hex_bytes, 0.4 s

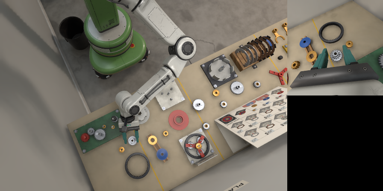R -56 1010 2, 10 64 -76, -99 0 -13, 48. Camera 1073, 0 98 22, 100 -1 0

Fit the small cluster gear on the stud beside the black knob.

77D7F18AE800800800EA0
